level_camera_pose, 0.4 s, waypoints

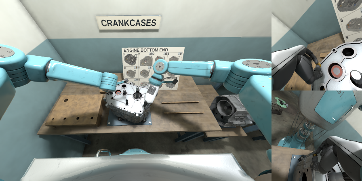R 78 468 255, 0 100 0, -55 0 -84, 4, tips 18 33 106, 18 61 108, 6 43 74. L -173 467 353, -1 100 5, 66 5 -75, 1, tips 18 -34 106, 20 -56 108, 6 -45 62. Base. Camera 653, 0 79 61, 100 0 0
R519617314500600500445500416004t500500500i500500500m500500500 L457617338499600505566505425001t500500500i500500500m500500500 B500500500

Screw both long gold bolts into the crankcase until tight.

R519617314500600500445500416002t500498500i501492500m500501500 L457617338498600505566505425000t502491496i501510494
